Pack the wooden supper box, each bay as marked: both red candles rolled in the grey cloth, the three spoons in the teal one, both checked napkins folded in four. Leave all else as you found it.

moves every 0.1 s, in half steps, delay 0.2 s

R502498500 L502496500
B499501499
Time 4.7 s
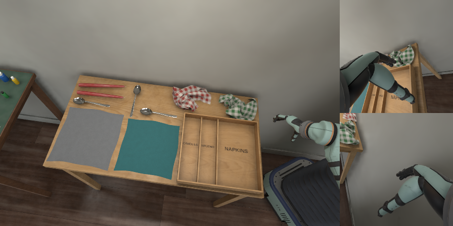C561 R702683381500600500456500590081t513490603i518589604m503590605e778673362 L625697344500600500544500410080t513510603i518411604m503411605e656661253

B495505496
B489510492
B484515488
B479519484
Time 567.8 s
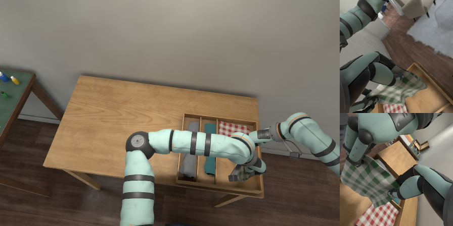C561 R586691323497600500401497512000t512530605i519541605m505542606e662665265 L583691299497600500401497513000t516463603i517451606m504455605e493652302

R577504487500502504500 L578504485
R571506488 L570504486502500500500
R563510488500500502500 L561506487
R557512489 L557510489
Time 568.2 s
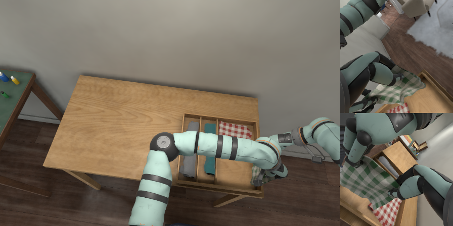C561 R601691321495600500401495513000t512530605i519541605m505542606e669665257 L598692296496600500401496513000t516463603i517451606m504455605e506651301

R553516491 L553514491
R549518492 L549518492
R539522493 L539520493
R527522494 L527522494
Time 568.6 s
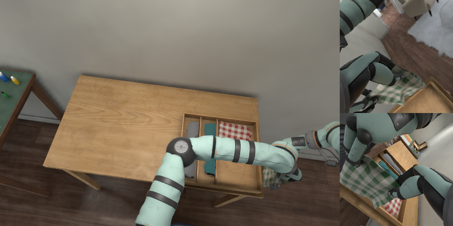C561 R614694319494600501401494512000t512530605i519541605m505542606e674666249 L611694294495600501401495513000t516463603i517451606m504455605e521653297

R514524495500500498500 L512524495500500496500
R507526495501500494500 L504524496499500494500
R502526496501500494500 L500524498499498494500
R500524498499500494500 L498522498499498494500
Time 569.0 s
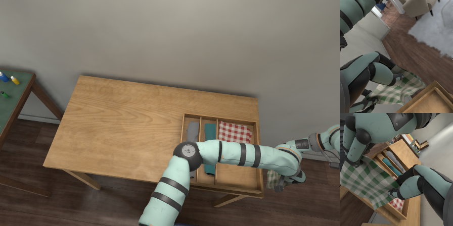C561 R617699318497600500401497512000t512530605i519541605m505542606e675667247 L614699294498600500401498513000t516463603i517451606m504455605e523657296

R492520497499500494500 L492520497501500492500
R482516498501502492500 L482516498501500492500
R468512499501502492500 L466514499499500494500
R458512500501500494500 L456512500499500494500
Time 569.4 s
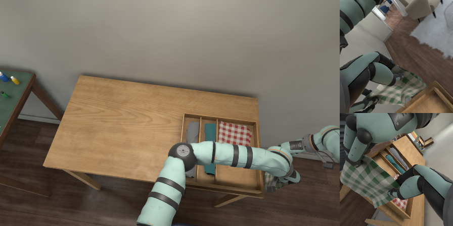C561 R616703319501600499401501512000t512530605i519541605m505542606e674668249 L612703294503600500401503512000t516463603i517451606m504455605e520661297

R454514502501500494500 L454514502499500494500
R454516502499500494500 L454516502499500494500
R460520502499500494500 L458520500499502494500
R464524501501500494500 L462526499499502494500
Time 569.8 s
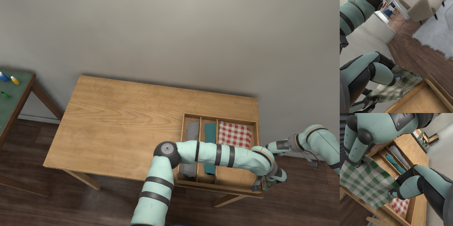C561 R604706320508600499401508512000t512530605i519541605m505542606e669670256 L601706296510600499401510512000t516463603i517451606m504455605e505667300

R464532501501500494500 L464532499499500494500
R466534501501500494500 L466536499499500494500
R466536501501500494500 L466538499498500496500
R466536501501500494500 L466538499498500496500
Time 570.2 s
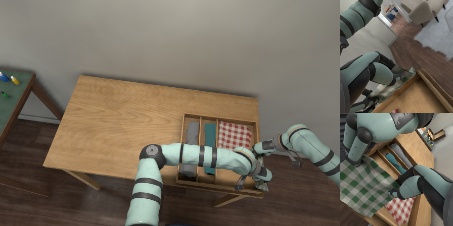C561 R596713321514599498402514512000t512530605i519541605m505542606e663673262 L593713297516599498402516513000t516463603i517451606m504455605e494675299

R468534501501500494500 L466536499499500494500
R468534499501502494500 L468536499501500494500
R468534499499502492500 L468536495501500494500
R470532499499500492500 L470534495499500494500
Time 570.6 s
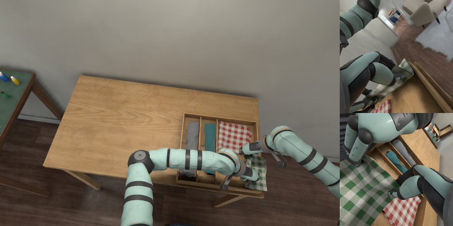C561 R588721322519598497403519512000t512530605i519541605m505542606e657676266 L585720298521598497403521512000t516463603i517451606m504455605e484682296

R474530500501500494500 L472532497498502496500
R476528500501500494500 L476528496498502496500
R478524500500500496500 L478526494498500496500
R480520498500500496500 L480522494500500498500
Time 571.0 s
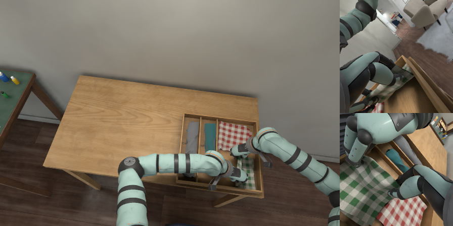C561 R582726323524597496404525512000t512530605i519541605m505542606e652678270 L579726299525597497404525513000t516463603i517451606m504455605e478687293

R482520500 L482520496500500498500
R482518498502500498500 L484520495500500498500
R484518499502500498500 L484518495500500498500
R488514499500500496500 L486516495
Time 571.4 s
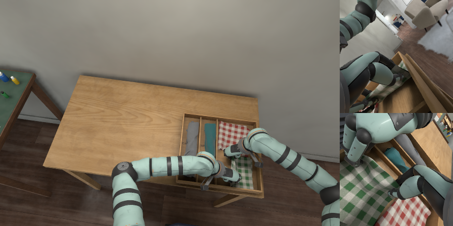C561 R576732324528596496405528512000t512530605i519541605m505542606e646680273 L573732299529596496405529512000t516463603i517451606m504455605e471691289

R490512497 L490514495500500498500
R494510497500500498500 L495510493
L499504494500500500500
hold
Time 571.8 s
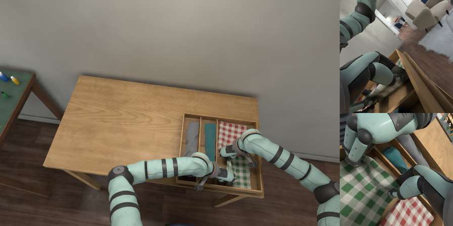C561 R574734324530595496405530512000t512530605i519541605m505542606e642681274 L570734299531595496406532512000t516463603i517451606m504455605e468693287

R502500496
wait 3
R504502498 L505504492
R504504498 L505506492
L505504492
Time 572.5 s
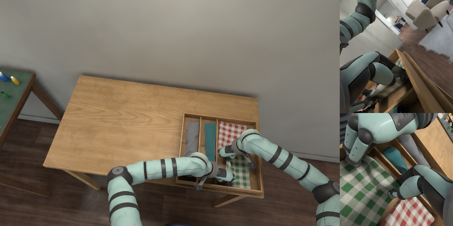C561 R573734324530595496405530512000t512530605i519541605m505542606e642681274 L570734300532595496406532512000t516463603i517451606m504455605e468694286

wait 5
Rt503527488i497484492m499492495 L503500492t500482492i499517493m500506497
R502500496t502514495i499498498m499499497 Lt498495498i500508497m500501499
Rt501502499i499507500m498505499 Lt497505501i500501499m500497500
Rt500500499i500510501m498506500 Lt497507501i501500499m500497500
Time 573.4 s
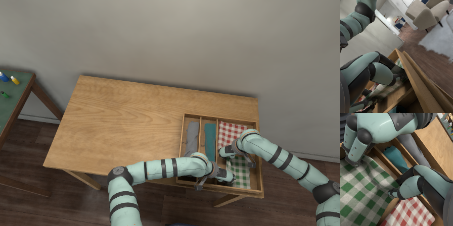C561 R574735324530595496405530512000t512530605i518541605m506543606e642682274 L570735300532595496406532512000t516463603i517451606m504455605e468694286

Ri499506500m498505501 Lt497507502m500497501
Rt500498500m499503500 Lt498506501i500497500m500497500
R502500496t500496500i500502499m500504500 L503500494t499504500i500496500m500497500
R500498496t500497500i500501500m500502500 L501500494t500502500i500498501m500498500
